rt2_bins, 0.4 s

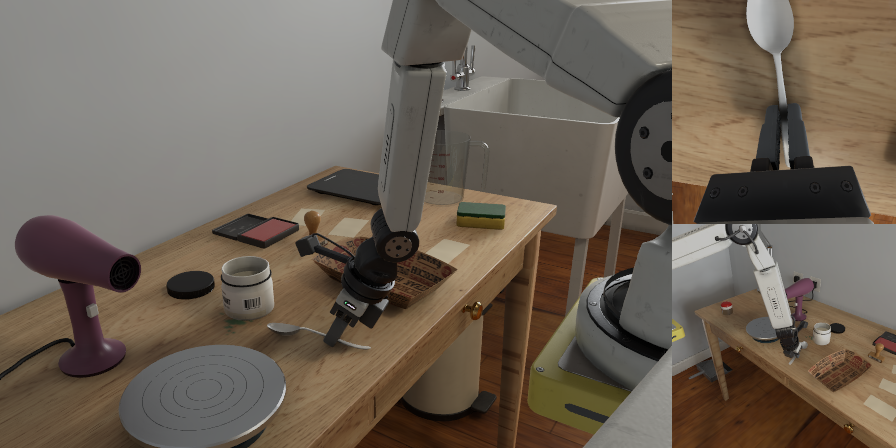R 545 -195 16, 45 11 -88, 24 -97 0, 7. Camera 87 416 501, 55 -75 -38, -81 -58 -3

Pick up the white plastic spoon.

0 129 126 142 124 129 122 240
